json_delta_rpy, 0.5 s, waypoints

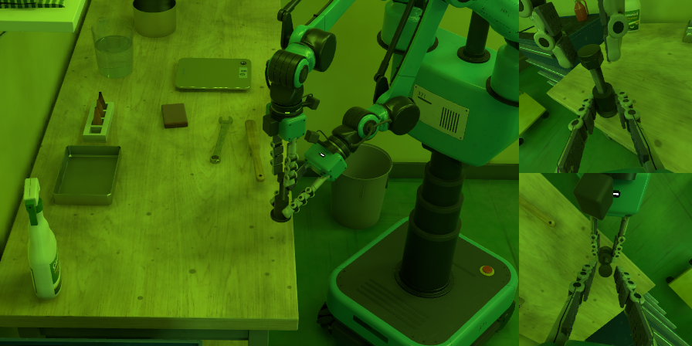R 753 20 186, -1 0 -100, 24 97 0, 34. L 745 21 91, 86 -10 -50, -11 -99 0, 30. Camera 1819 966 1275, -57 -55 -61, -70 71 2

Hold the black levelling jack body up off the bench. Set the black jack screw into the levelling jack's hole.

{"right": {"position": {"x": -0.6, "y": 0.0, "z": 0.2}, "rotation": {"roll": 0.2, "pitch": -0.4, "yaw": 70.8}}, "left": {"position": {"x": -0.5, "y": 0.0, "z": 1.0}, "rotation": {"roll": 0.0, "pitch": -0.1, "yaw": 0.0}, "grip": 0.18}}
